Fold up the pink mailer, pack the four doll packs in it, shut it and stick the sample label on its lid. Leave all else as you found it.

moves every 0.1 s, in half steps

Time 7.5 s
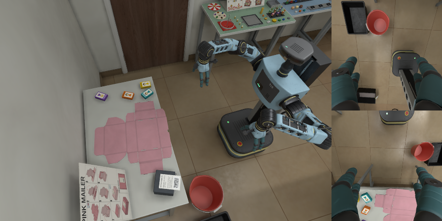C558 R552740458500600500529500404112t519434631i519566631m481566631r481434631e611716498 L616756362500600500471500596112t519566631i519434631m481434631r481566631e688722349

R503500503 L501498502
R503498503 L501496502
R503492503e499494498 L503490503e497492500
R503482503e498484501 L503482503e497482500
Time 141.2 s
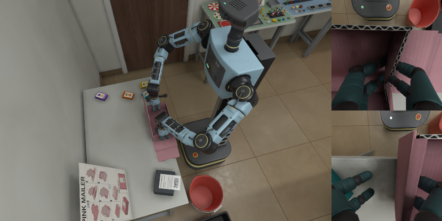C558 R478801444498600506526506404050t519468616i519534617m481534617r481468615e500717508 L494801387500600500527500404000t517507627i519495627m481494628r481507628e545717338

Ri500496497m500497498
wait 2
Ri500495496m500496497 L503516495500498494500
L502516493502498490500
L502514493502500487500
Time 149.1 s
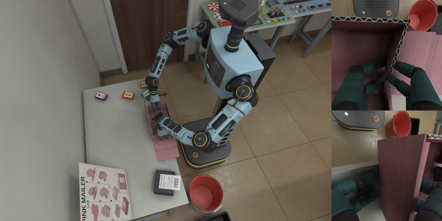C558 R482803436511587452521450416034t519475609i519525609m481525610r481475609e508721522 L493801387506600502527500404000t517507627i519495627m481494627r481507627e544717340

R500468500r500496501
R500448497t500498500r500499500
R500436497t500501499r500501500e491470521
R500432500t500502498e491468521
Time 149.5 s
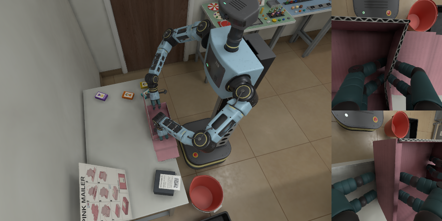C558 R482797437511587452521450416036t519473611i519525610m481525610r481474610e507718525 L493801387506600502527500404000t517507627i519495627m481494627r481507627e544717340

R498436507507500502500e490466519
R496440517515500503500
R494444524519500504500
R494448524519500504500
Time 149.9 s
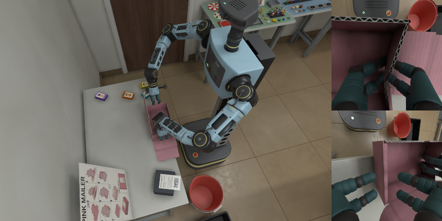C558 R481784440509590458521457412035t519475609i519525610m481525610r481475610e506712529 L493801387506600502527500404000t517507627i519495627m481494627r481507627e544717340

R496466517515500503500
R498484507
hold
hold
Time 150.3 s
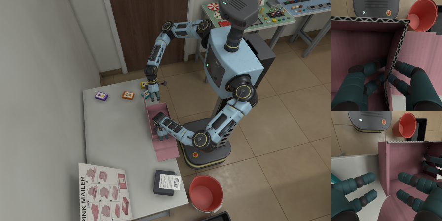C558 R480780442508593464522463410035t519475609i519525610m481525610r481475610e505709530 L493801387506600502527500404000t517507627i519495627m481494627r481507627e544717340

hold
hold
hold
R499502493
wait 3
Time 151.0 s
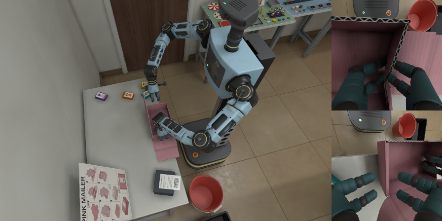C558 R480780442508593464522463410035t519475609i519525610m481525610r481475610e505709529 L493801387506600502527500404000t517507627i519495627m481494627r481507627e544717340

hold
Rt500499502i500501502m500502502r500498502
Rt500490512i500510512m500510512r500490512
Rt500476520i500525520m500525520r500475520
Rt500468519i500535519m500535519r500466519
Rt500470510i500530511m500530511r500470511
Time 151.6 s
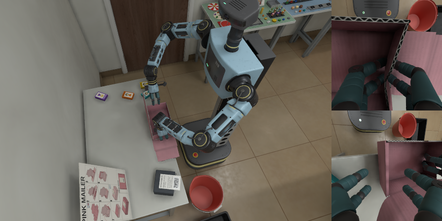C558 R480780442508593464522463410066t519458626i519540625m481540625r481460625e505709529 L493801387506600502527500404000t517507627i519495627m481494627r481507627e544717340

Ri500517503m500517503r500482503
Ri500509500m500509500r500491500
Rt500498499r500496499
Lt501479487r500468475
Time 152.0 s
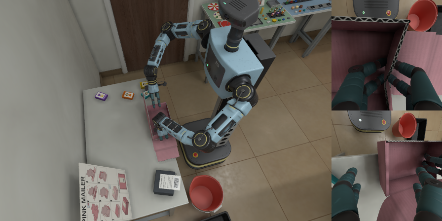C558 R480780442508593464522463410112t519434631i519565631m481565631r481435631e505709529 L493801387506600502527500404000t517507627i519495627m481494627r481507627e544717340

R498496504498506494500t500512500i500488500m500488500r500511500 L502508493t501489495i500517490m500518490r500482490
R494490515496516485500t500512500i500488500m500488500r500512500 L502496493t500501500i500499500m500499500r500501500
R494484526492526478500t500511500m500489500r500511500 L502490493t500503500i500497500m500497500r500503500
R493480532492530475500t500510499i500491499m500490499r500510499 L505490496t500505500i500496500m500496500r500504500
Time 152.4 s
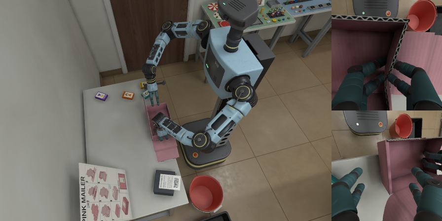C558 R479779444512591460511459409093t519446631i519555632m481555632r481445632e506709532 L493801386507600502527500404001t517509628i519492628m481492628r481509628e544717339

R496478535491532474500t500511500i500490500m500489500r500511500 L506492500t500510501i500489501m500489501r500510501
R497480534491532474500t500511500i500489500m500489500r500511500 Lt501511502i500488502m500488502r500512502
R494480534491532474500t500511500i500489500m500488500r500512500 L505498496498502504500t501509503i500489503m500489503
R493482532491532474500t500505500i500490500m500496500r500504500 L507498489496506511500t501506502i500493502r500506502
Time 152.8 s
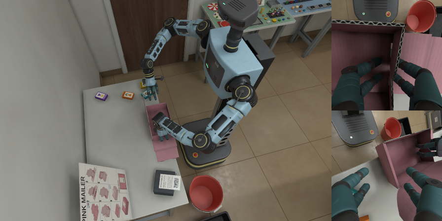C558 R478775450518586452486454412069t519459631i519544631m481543631r481457631e510706537 L494800386507600502527500404023t518520630i519482629m481481630r481519630e544716338

R492482533491532474500t500504500i500496500m500496500r500504500 L508498485496506514500t500502501m500496501r500503501
R492482533491532474500i500496500m500497500r500503500 L507496486i500497501r500502501
R489480530491532474500t500506499i500492499m500491499r500509499 L507494489
R485482529491532474500t500501500i500498500m500497500r500502500 L505494490
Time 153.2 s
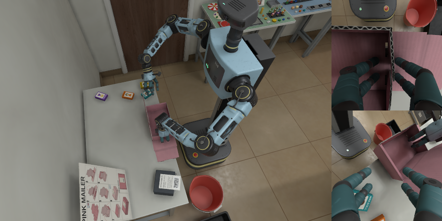C558 R476771456521580443461454420058t519464631i519537631m481538631r481462631e513704542 L495799384501600500524500403029t518523631i519478631m481477631r481522631e546715335

R478484524491532474500 L504478492t500501500
R471486519491532474500i500502500m500502500r500498500 L503450495
R468488512491532474500 L502424499r500501500
R467490504491532474500 L502412499
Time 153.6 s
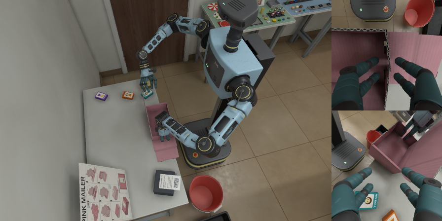C558 R471768459521572434438458434057t519464631i519537631m481537631r481463631e515704543 L495791383500600500524500403030t518523631i519477631m481477631r481523631e547712332

R466492497492532475500 L500426518500500500500e488472495
R465496493492532475500 L491454552e468486521
R465498493492532475500 L486478583
R465500493491532474500 L484490595
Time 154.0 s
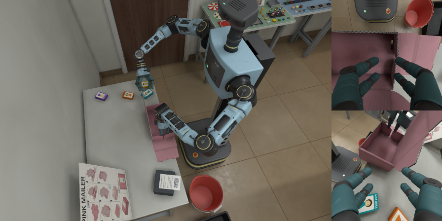C558 R464767458519565427420467450057t519464631i519537631m481537631r481463631e513706541 L493781390500600500524500403030t518523631i519477631m481477631r481523631e543709335

R465498493491532474500 L483496598
R465498490491532474500 L485500597
R467496489492532475500e487508485 L489520583
R467498489492532475500 L494552555
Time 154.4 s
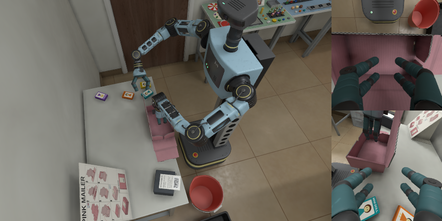C558 R458767457515559420408478467057t519464631i519537631m481537631r481463631e512708538 L490781406501600499524499403030t518523631i519477631m481477631r481523631e535712348

R467498489492534475500 L499560527
R467498489491534474500 L501540510
R460496484491530477500
R448496481493524482500
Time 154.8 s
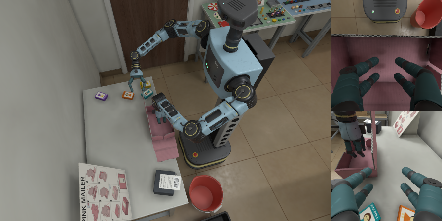C558 R450767455506552415401494490057t519464631i519537631m481537631r481463631e510710535 L490790412501600500524500403030t518523631i519477631m481477631r481523631e534716352

R449496483495516488500
R468496490
hold
hold
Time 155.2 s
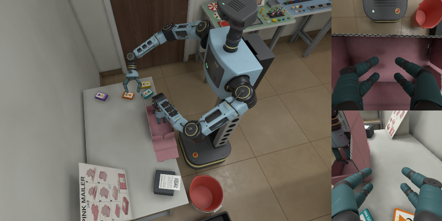C558 R443766453503549413400500496057t519463631i519537631m481537631r481463631e507712531 L489790411500600500524500403030t518523631i519477631m481477631r481523631e534716352

hold
hold
hold
hold
L502500496
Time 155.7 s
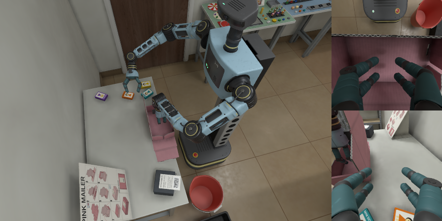C558 R443766453503550413400500497057t519463631i519537631m481537631r481463631e507712531 L490790411500600500524500403030t518523631i519477631m481477631r481523631e534716352

R504496499
hold
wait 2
Lm500499500
Lt500506502i500494502m500493502r500506502
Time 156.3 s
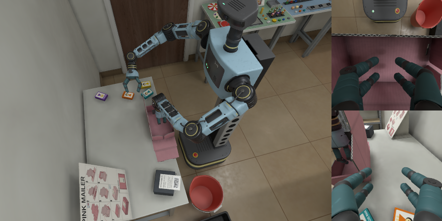C558 R443766453503550413400500497057t519463631i519537631m481537631r481463631e507712531 L490790411500600500524500403030t518523631i519477631m481477631r481523631e535716352

Lt500520504i500480504m500480504r500520504
Lt500533502i500466502m500466502r500534502
Lt500534498i500463498m500464498r500536498
Lt500524496m500473496r500527496
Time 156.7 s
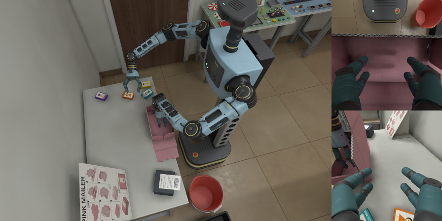C558 R443766453503550413400500497057t519463631i519537631m481537631r481463631e507712531 L490790411500600500524500403089t518554634i519449635m481449634r481551634e535716352

Lm500485497
hold
hold
L502532496500502500500r500501500
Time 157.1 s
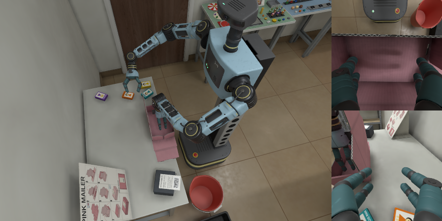C558 R443766453503550413400500497057t519463631i519537631m481537631r481463631e507712531 L490790411500600500524500403112t518566631i519435631m481434631r481566631e535716352

R505498496 L500562494e503516519
R508498478 L502566496
R511498457 L502546496
R515498443500502500500 L502530499
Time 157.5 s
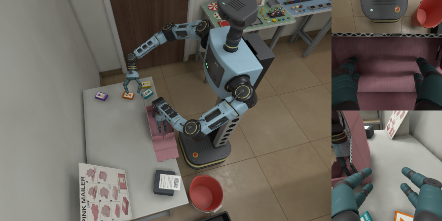C558 R444766450503549413400500497057t519464631i519537631m481537631r481463631e507712530 L489800411501600500523499403112t518566631i519435631m481433631r481566631e535719355

R519498442 L503524497
R534498466497498500500 L503518497m500501500
R547502494494492500500e511500517 Lt501500501
R556504510490486501500
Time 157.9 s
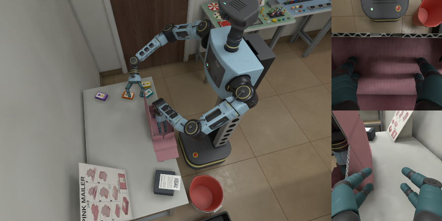C558 R448766443503549413400500496057t519464631i519537631m481537631r481463631e508713530 L489802411500600500523500403112t518566630i519434631m481433631r481567631e535720356

R557502509486484499500t500499500 Lr500498501
R557502493482482497500 L503516497500500500500
R554502478479480497500 Lm500501501
R547504460479480497500 Lr500497501
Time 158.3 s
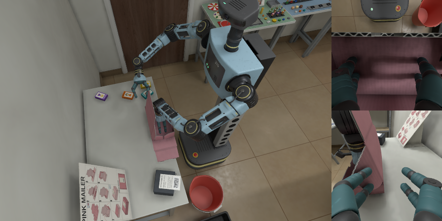C558 R460766443514539409401499485057t519464631i519537631m481537631r481465631e511715532 L489802411500600500523500403112t519567631i519434631m481434631r481568630e535720356

R537504448481484496500t500498500 Lt500498501i500499500m500501501
R525502437486490496500t500496500 Lr500496502
R517500430t500505500i500494500m500494500r500506500 L505516496
R514498439497498500500t500511500i500488500m500488500r500512500 Lt500497501m500501500
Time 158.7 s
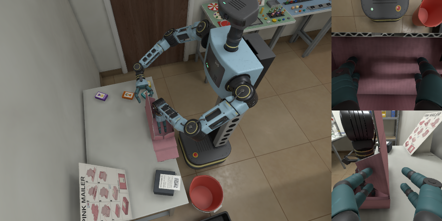C558 R465767434522530407403500477055t518465631i519536631m481536631r481464631e510720526 L489801411500600500523500403112t519567631i519435631m481434631r481568631e535720356

R508500457i500488500m500488500r500512500 Lr500495502
R505500472t500498500i500488500m500488500r500512500e492500488 Li500499500
R505500475i500488500m500488500r500512500e492498491
Rm500488500r500512500
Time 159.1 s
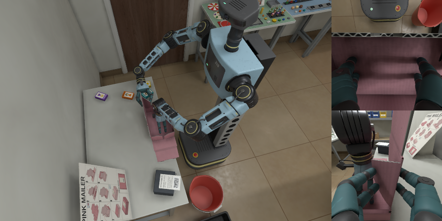C558 R466767427522529407403499477036t518471631i519523631m481522631r481478631e508721523 L489802411500600500523500403112t518566631i519434631m481433631r481567631e535720356

Rt500509499i500495498m500494498r500506498 Lm500503501r500495501
Ri500494497m500496497r500505497 Lt501498500
R502500496t500510499i500494497m500495497r500506497
Rt500508499i500489497m500490497r500509497
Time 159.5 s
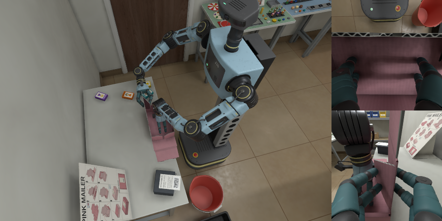C558 R466767426522529407403499477025t518477630i519518630m481518630r481483630e508721523 L489802411500600500523500403112t519566631i519433631m481433630r481566630e535720356

Rt500508498i500489496m500489496r500509497 Lr500495502
Rt500508498i500489496m500488496r500509497 Lm500504502
Rt500508498i500489496m500488496r500510497 Lt500498501i500501500
Rt500507499i500490497m500488496r500510497
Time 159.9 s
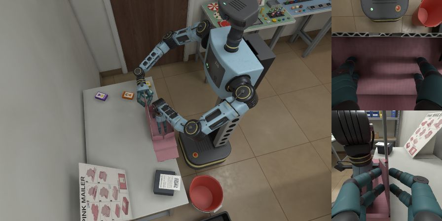C558 R466767426522529407403499477011t518484629i519511628m481512628r481489628e508721522 L489802410500600500523500403112t519566631i519433631m481433630r481566630e535720356

Rt500507498i500491497m500488495r500511496
R500498503t500507498i500491497m500487495r500512495 Lm500505502
Ri500490496m500486494r500513495 Lr500495502
Rt500508497i500489495m500484493r500514494 Lt500498502r500495503
Ri500488494m500483492r500515493
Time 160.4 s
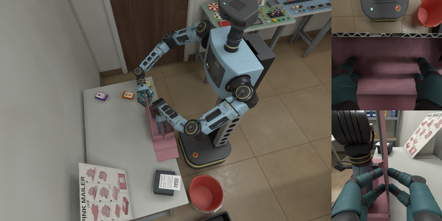C558 R466767426522529407403499477004t518487629i519507628m481509629r481492629e508721523 L489802411500600500523500403112t519566631i519433631m481433631r481567631e535720356

Rt500509496i500487493m500482490r500516491 Li500501501r500494503
Rt500507497i500489495m500486493r500513494 Lm500505503
Rt500502499i500496498m500495498r500504498 Lm500506502
R500498503t500499500i500501500m500501500r500499500 Lm500506502
Rt500497500i500503500m500503500r500497500 Lt500498500i500501500
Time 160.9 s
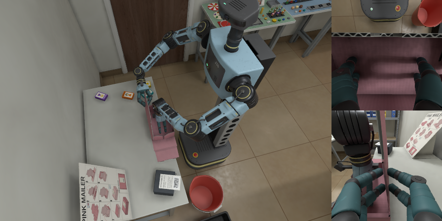C558 R466767426522530407403499477006t518486629i519508628m481511629r481490629e508721523 L489801411500600500523500403112t518566632i519434631m481434631r481566631e535720356

Rt500495500i500505500m500505500r500495500
Rt500485501i500518501m500516501r500483501
R500500500t500483502i500520502m500519501r500480501
Rt501483501i500521501m500514501r500485501
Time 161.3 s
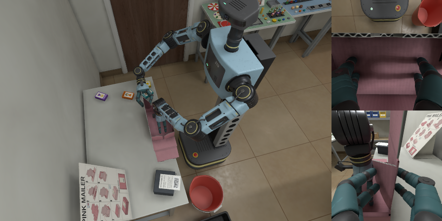C558 R466766426522529407403499477033t518473630i519522630m481523630r481477630e508721523 L489802411500600500523500403112t518566631i519434631m481434631r481567631e535720356

Rt501489501i500508501m500506501r500494501 Li500501501r500493502
Ri500501501
Ri500497500 Lt501497501
Rt500501500i500497500m500499500
Rt500502500 Lm500506502
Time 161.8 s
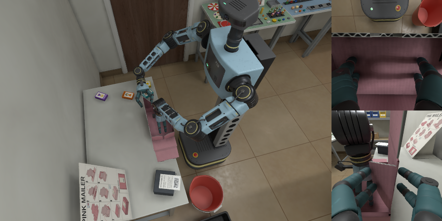C558 R466766426522529407403499477051t519463631i519529631m481529631r481471631e508721523 L489802411500600500523500403112t519566631i519434631m481434631r481566631e535720356

Rt500504500
Rt499505500 Lr500493502
Rt499505500 Li500502500
Rt499504500 Lt500498501
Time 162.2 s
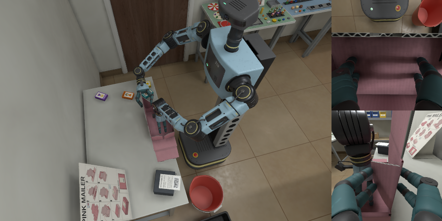C558 R466766426522529407403499477046t518467631i519528631m481528631r481471631e508721523 L489802411500600500523500403112t519566631i519434631m481433631r481566631e535720356

Rt500504500
Li500502501m500507503
Rt500503500
Rt500502500
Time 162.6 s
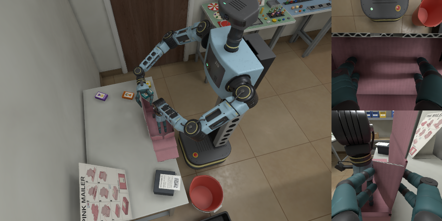C558 R466766426522529407403499477042t518470631i519528631m481528631r481471631e508721523 L489802411500600500523500403112t519566631i519434631m481434631r481566631e535720356

Lr500492503
R500500500
hold
R500500503
R499500511 Lt500497501i500502501
R498500520t501500500 Lt500497502
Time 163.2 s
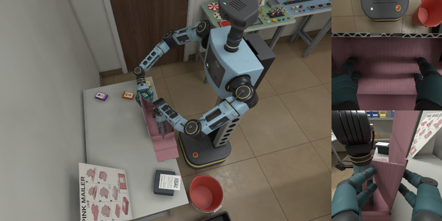C558 R466766427522529407403499477042t518471631i519528631m481528631r481471631e509721523 L489802411500600500523500403112t519566631i519434631m481434631r481566631e535720356

R498500525 Lm500508503
R496500527t501494500i500506500m500506500r500495500 Lr500492504
R496500535t500493500i500507500
R495500546r500495500e514502517 Li500502501
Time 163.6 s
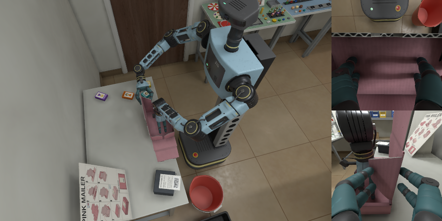C558 R465766433522529407403499477050t519466631i519532631m481532631r481469631e510720526 L489801411500600500523500403112t519566632i519434631m481434631r481566631e535720356

R493500553i500502500 Lt500496501m500507502r500492503
R493502553t499501500
R494500534
R497500515t500502500
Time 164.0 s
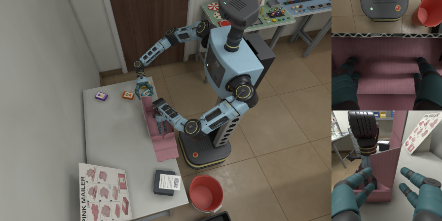C558 R464767442522529407403499477054t518465631i519534631m481534631r481466631e512720529 L489801411500600500523500403112t518566631i519434631m481434631r481566632e535719356

Lr500492502
hold
Lt500497501
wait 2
R500502497
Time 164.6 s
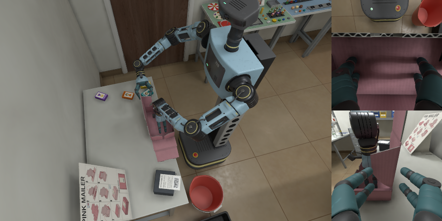C558 R464766442522529407403499477053t519466631i519534631m481534631r481466631e512720530 L489802411500600500523500403112t518566631i519434631m481434631r481566631e535719356

R499502498
hold
hold
hold
R514502504506490510500t500499500i500501500m500501500r500499500 L503496497m500508503
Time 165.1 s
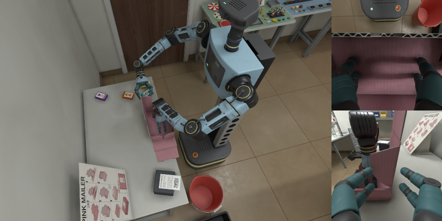C558 R464767442522529407403499477053t519466631i519534631m481534631r481466631e512720529 L489802411500600500523500403112t518566631i519434631m481434631r481566631e535719356

R528502508511478519500 L503474497t500492500i500507500m500510501r500489501
R537504510516470525500 L502438499t500490502i500510503m500510503r500490503
R542502512518468527500r500499500 L505406496t500485504i500525505m500523504r500477504
R543502514518468527500 L511392488507498502500t500474502i500542501m500540500r500460500
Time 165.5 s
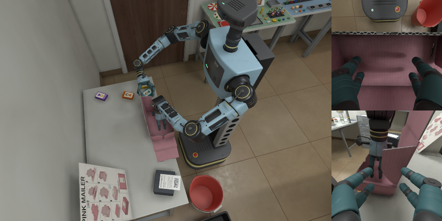C558 R469768444531541414408489462054t519465631i519535631m481535631r481465631e512717532 L489792410500600500523500403095t518555633i519444634m481446634r481554634e535716352

R543502514516470528500 L518396472514496504500t500501498i500497497m500496497r500504497
R542504512516470528500 L527420443522492505500i500487495m500487495r500514495
R540504510518468527500 L540444417531488505500t500506497i500491497m500490497r500510497e580474388
R540504510518468527500 L549466401535486507500t500504498i500492497m500491497r500509497e609476381
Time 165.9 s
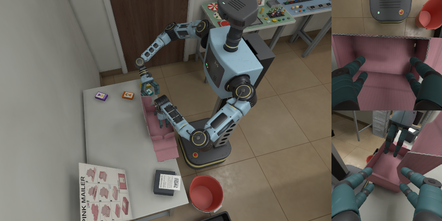C558 R477769447538555426420479444054t519465631i519535631m481535631r481465631e512713535 L493777402497599512527513405088t518553632i519449632m481450632r481550632e543711336

R540504510518468527500 L553478395538486507500e627476393
R542504512518468527500 L556488395538486507500e637470408
R542504512518468527500 L560496397536486509500
R543504511518470527500 L566514408536486509500i500499500m500499500
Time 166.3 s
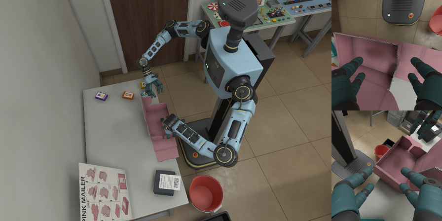C558 R484770449540570441438474426054t519465631i519535631m481535631r481465631e511710537 L503774384489593535534536413092t518554631i519446631m481446631r481554631e567706318

R542506504516470528500 L572530418536486509500
R540506492516470528500 L578546428538486507500
R534508482518468527500e478494480 L579556436538486507500
R527508470518468527500 L580562440536486509500
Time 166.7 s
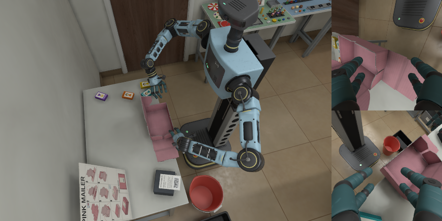C558 R491772449537582456458473413054t519465631i519535631m481535631r481465631e510708536 L516781371481582554539557428093t518555631i519446631m481445631r481554631e587700313

R517508462518468527500 L580564443536486509500
R512506458518470527500 L580566443536486509500
R511504457516470528500 L580564443536486512500
R511504457515470527500 L581564444536486512500
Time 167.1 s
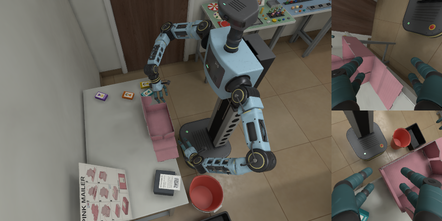C558 R493773442529592473480478404054t519465631i519535631m481535631r481465631e504710528 L530793360472566570541574447093t518555631i519446631m481445631r481554631e596699313

R512506458515470527500 L574558448533486511500
R509506458516470528500 L550538466523490509500
R510506460518470527500 L524518485511494504500
R509506458518470527500
